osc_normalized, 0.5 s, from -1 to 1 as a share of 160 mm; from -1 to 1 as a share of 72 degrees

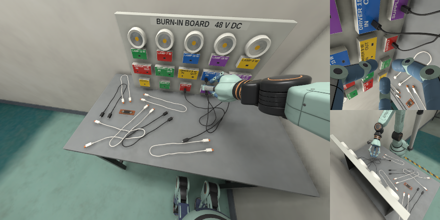R 462 96 1005, 72 36 -59, -69 33 -64, 26, tips 0 -21 146, 18 10 146, -18 10 147. Base. Head 10 54. Camera 73 223 1324, 59 10 -80, 17 -99 0

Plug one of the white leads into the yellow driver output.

[-0.169, 0.634, -0.208, -0.094, 0.025, 0.204, 0.63, 0.000, 0.000, 0.000, 0.000, 0.000, 0.000, 0.000, 0.000, 0.000, 0.000, 0.000, 0.000, 0.000, 0.000]
